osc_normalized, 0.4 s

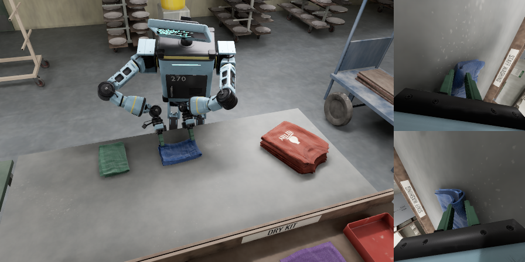R 427 -144 842, 67 22 -71, -67 -21 -71, 26. L 373 40 840, 68 21 -71, 68 21 71, 26. Base. Camera 1621 26 2004, -75 3 -66, 1 100 3

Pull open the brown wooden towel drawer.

[-0.094, -0.032, 0.132, -0.025, 0.045, 0.001, 0.42, -0.098, -0.028, 0.129, -0.012, 0.041, -0.007, 0.42, 0.000, 0.000, 0.000]
